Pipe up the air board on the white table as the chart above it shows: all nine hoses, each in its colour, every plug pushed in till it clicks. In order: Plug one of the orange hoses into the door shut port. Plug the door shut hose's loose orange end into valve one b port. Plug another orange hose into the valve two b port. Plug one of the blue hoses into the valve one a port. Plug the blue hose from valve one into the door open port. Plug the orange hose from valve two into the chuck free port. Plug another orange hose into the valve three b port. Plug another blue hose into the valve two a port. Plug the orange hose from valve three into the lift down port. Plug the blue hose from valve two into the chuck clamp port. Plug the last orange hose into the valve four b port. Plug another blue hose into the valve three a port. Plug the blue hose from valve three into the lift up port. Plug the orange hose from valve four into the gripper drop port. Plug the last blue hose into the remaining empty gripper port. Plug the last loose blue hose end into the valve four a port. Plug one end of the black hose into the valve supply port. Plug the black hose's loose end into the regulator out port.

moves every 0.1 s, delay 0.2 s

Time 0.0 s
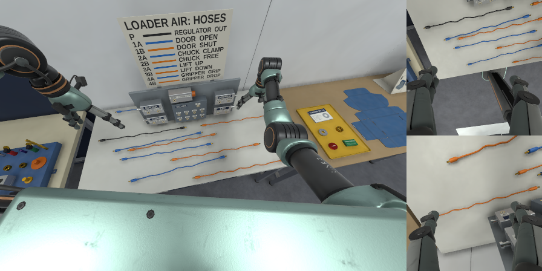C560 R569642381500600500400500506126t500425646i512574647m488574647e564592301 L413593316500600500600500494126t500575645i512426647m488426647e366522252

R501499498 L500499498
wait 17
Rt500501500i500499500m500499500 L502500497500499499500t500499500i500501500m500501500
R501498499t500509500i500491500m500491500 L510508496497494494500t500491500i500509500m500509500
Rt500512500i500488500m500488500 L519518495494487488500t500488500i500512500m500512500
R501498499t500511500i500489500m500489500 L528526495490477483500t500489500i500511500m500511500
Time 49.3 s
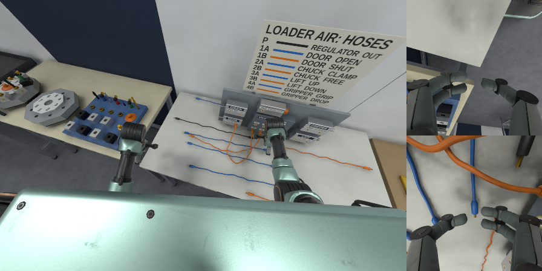C560 R598689337524597493524501597022t500480629i512519631m488519630e574622262 L420664318474597501497500400022t500520629i512481630m488481631e425627241

R500510499
R500506499
hold
hold
Ri500501501
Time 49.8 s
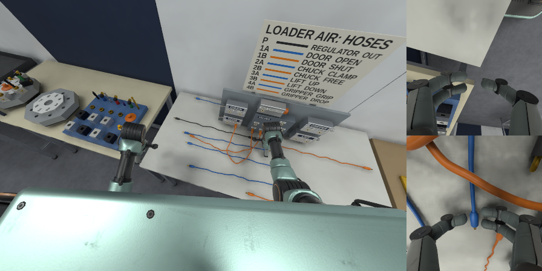C560 R598695337524597494524500597021t500480629i512518630m488519630e574622263 L420664318474597501497500400022t500520629i512481630m488481631e425627241

hold
Rt500504500i500497501m500496500
Rt500505500i500496501m500495500
hold
Rt500504500i500496501m500495500
Rt500503500i500496501m500495500
Rt500501500i500496501m500495500
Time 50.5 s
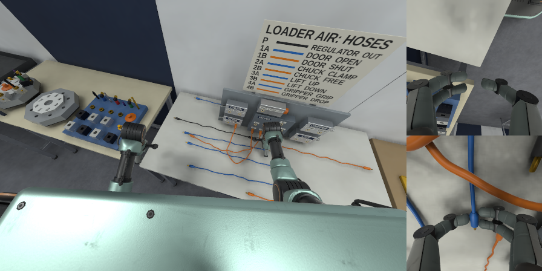C560 R598695337524597494524500597013t500485629i512514630m488514630e574622263 L421664318474597501497500400022t500520629i512481630m488481631e425627241

Rt500498500i500496501m500501500
R500501498t500503498i500498499m500497498
Rt500511493i500493496m500492495
Rt500518488i500489493m500486492
R500499498t500518488i500487492m500485491
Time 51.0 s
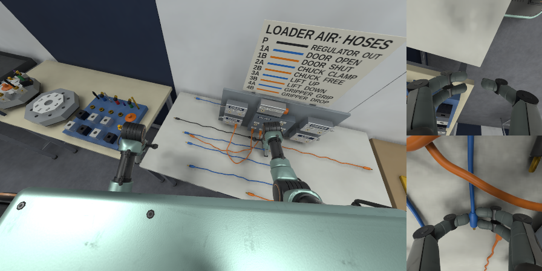C560 R598695337524597494524500597009t500485630i512511630m488512630e574622263 L421664318474597501497500400022t500520629i512481630m488481631e425627241

R500494498t500518488i500486492m500484491
R500487499500498500500
R497476501501491500500t500514491i500489494m500487493
R493468503501482500500
R489467506501473501500m500487493
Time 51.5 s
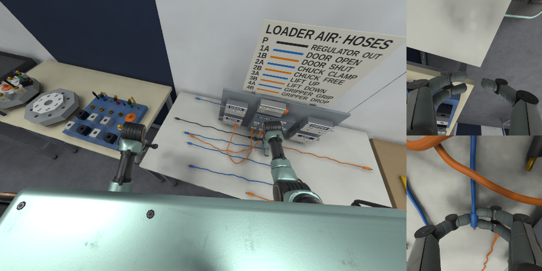C560 R598692337524597494522500598008t500487629i512511630m488512631e574622262 L420664318474597501497500400022t500520629i512481630m488481631e425627241

R486471508501468501500t500515490i500488493m500486492
R485477510500467501500t500517488i500486491m500484491
R484481511500466501500t500515490i500487493m500486492
R483485512500466501500t500517488i500486491m500484491
R482488512500465501500t500519486i500485490m500483490
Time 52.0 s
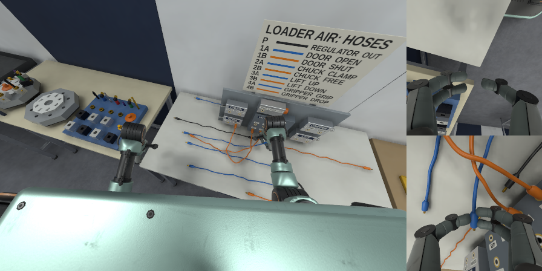C560 R592678341522597508472499596007t500487629i512511630m488512631e572624258 L420664318474597501497500400022t500520629i512481630m488481631e425627241

R481491512499465500500
R481493511499466500500
R481494511500466500500
R482494511500468500500
R485495512500471500500
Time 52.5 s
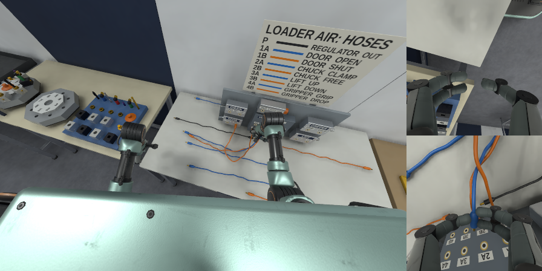C560 R582673348513597518422499562007t500487629i512510631m488512631e569624258 L420664318474597501497500400022t500520629i512481630m488481631e425627241

R489496513500476500500
R495498513500485500500t500518488i500486491m500484491
R500499511500494500500t500514491i500488493m500486493
R502499506i500489493m500487493
hold
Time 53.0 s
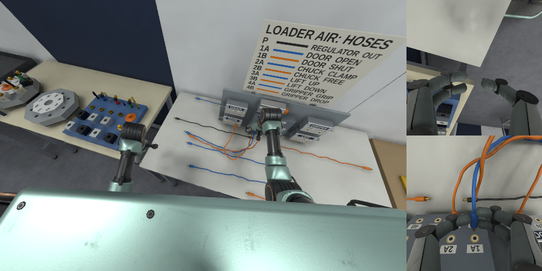C560 R576672355505597522403500526007t500487629i512510631m488512631e567623263 L421664318474597501497500400022t500520629i512481630m488481631e425627241

hold
hold
hold
hold
R501500499
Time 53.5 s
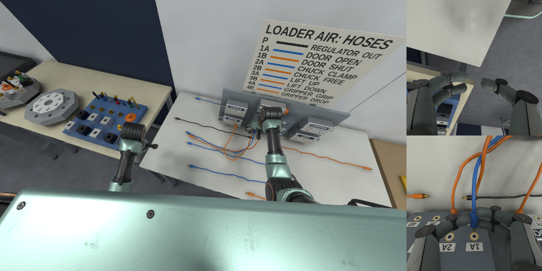C560 R577672356505597522403499525007t500487630i512510631m488512631e568622264 L420664318474597501497500400022t500520629i512481630m488481631e425627241

hold
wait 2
R500498500499500500500
R500496502497500500500
R501495505496501500500
R501495505496501501500
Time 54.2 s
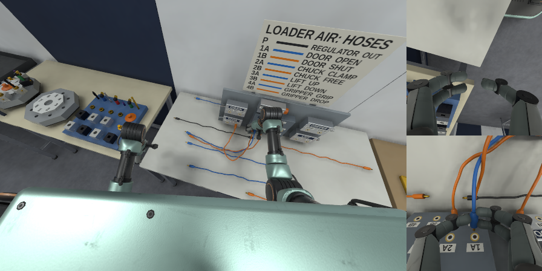C560 R577672356505597522403499525007t500487630i512510631m488512631e568622264 L420664318474597501497500400022t500520629i512481630m488481631e425627241

R501497504496501501500
R502498504
R502498505
R502498504
R502499505
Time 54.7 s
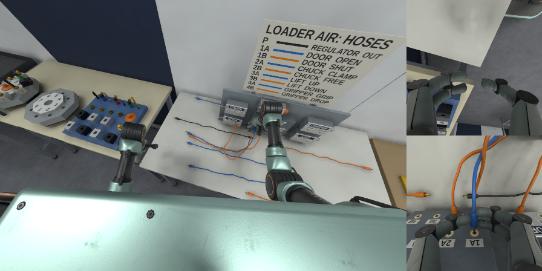C560 R577671359505599515404500527007t500487630i512510631m488512631e568619270 L420664318474597501497500400022t500520629i512481630m488481631e425627241

R502499505
R502498505
R502497506t500516489i500487492m500485492
R503497507501500500500t500517488i500486491m500484491
R503497508t500519486i500484490m500482490
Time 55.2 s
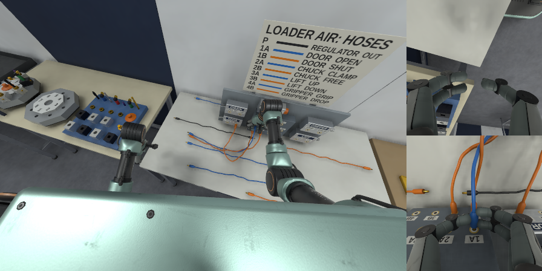C560 R578671361504599515404500527007t500487630i512510631m488512631e569618273 L421664318474597501497500400022t500520629i512481630m488481631e425627241

R503497508
R504496510
R505496511
R505496513
R505495513
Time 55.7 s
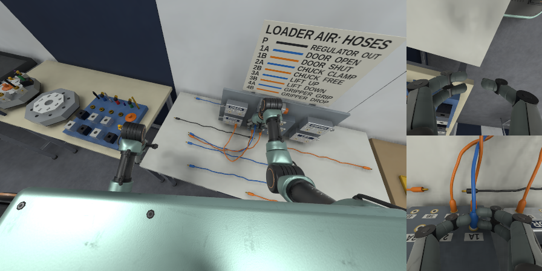C560 R579671364504599514404500526007t500487630i512510631m488511631e569617277 L421664319474597501497500400022t500520629i512481630m488481631e426627242

R504495510
hold
hold
hold
R503495507
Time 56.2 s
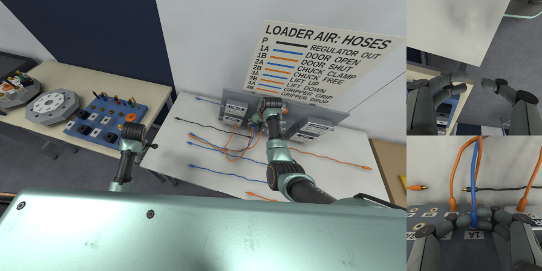C560 R579671365504599514404500526007t500487630i512510631m488511631e570616278 L421664319474597501497500400022t500520629i512481630m488481631e426627243

R502495505t500514490i500489492m500487492 L500501502
R502495503t500503496i500499497m500498497 L500503502500501500500
R501495502t500494499i500507499m500506499 L499504502
Rt500493500i500509499m500508499 L498505502500503500500
R500496499t500492501i500509500m500509501 L497506502500504500500
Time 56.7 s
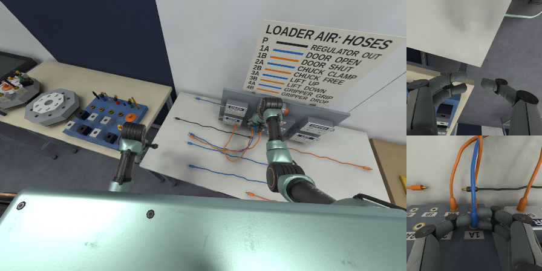C560 R579671364504599515404500526008t500486629i512511631m488512631e569616276 L420665319474597501496500400022t500520629i512481630m488481631e425627242

R499492496t500496501i500505501m500508501 L497508502500506500500
R498486493i500501500 L496509503500507500500
R499481486500497500500t500501500i500499500m500502500 L496511504500508500500
R501481476501493500500t500501500m500498500 L496512505500508499500
R506488461502487500500 L496511504500508499500
